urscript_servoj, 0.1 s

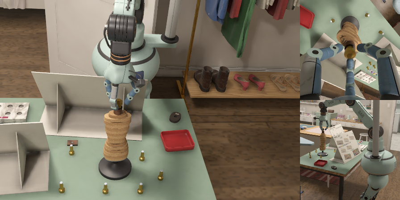R joints 8 35 68 1 72 73, 593 -80 300, 1 0 -100, 15 -99 0, 36, tips 0 -26 147, 22 13 146, -22 13 146. Torso joints 310. Base. Camera 1527 -155 991, -80 15 -58, 12 99 9
servoj([0.1372, 0.6036, 1.1922, 0.0162, 1.2495, 1.2767])
rq_move(191)
set_thumb([0.000, -0.026, 0.147])
set_index([0.022, 0.013, 0.146])
set_middle([-0.022, 0.013, 0.146])
set_torso([0.310])
set_base([0.000, 0.000, 0.0000])

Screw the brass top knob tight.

servoj([0.1378, 0.6024, 1.1951, 0.0182, 1.2450, 0.8120])
set_thumb([0.000, -0.026, 0.146])
set_index([0.023, 0.013, 0.146])
